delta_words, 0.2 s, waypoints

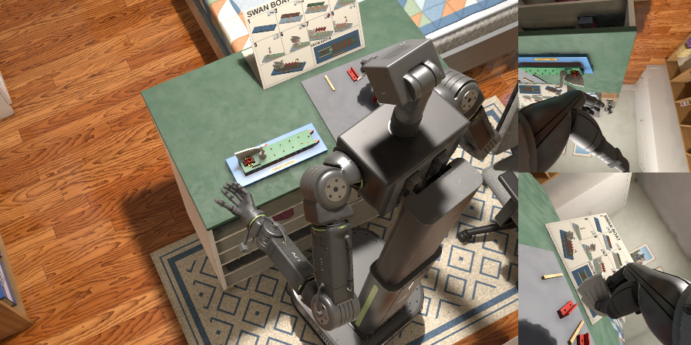R 316 1739 1246, -11 83 54, -68 -46 56, 2, tips 12 31 104, 20 45 106, 6 46 105, -8 34 48, -18 35 43. L -155 1637 740, -84 -28 46, -13 -72 -68, 81, tips 13 10 103, 18 -89 104, 3 -90 105, -11 -90 102, -24 -88 86. Base. Camera 1866, -2 90 44, 100 3 0

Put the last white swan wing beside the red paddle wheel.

R left 48 up 9 near 54 tipnear 1 ccw 7 tipleft 3 close 1t501512496i499494497m499495497r500500500l500500500 L away 1 tipaway 0t500500500i500500500m500500500l500500500 B500500500
